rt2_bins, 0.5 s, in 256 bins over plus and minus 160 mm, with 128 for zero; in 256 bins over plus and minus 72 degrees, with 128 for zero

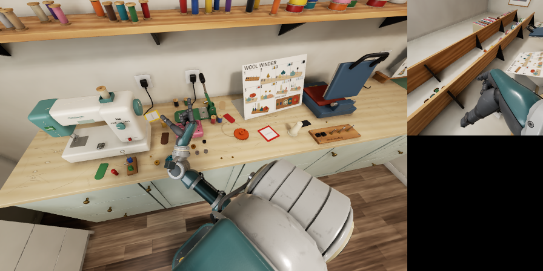R 470 -238 277, 88 -12 45, -32 -85 41, 72, tips 15 -12 123, 15 106 124, 6 44 74, -10 40 66, -21 39 60. Base. Camera 107 -52 640, 45 -40 -80, -66 -75 0

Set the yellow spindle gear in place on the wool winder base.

0 164 142 123 113 153 174 65 128 128 128 128 128 128 128 128 128 128 128 128 128 128 128 128 128 128
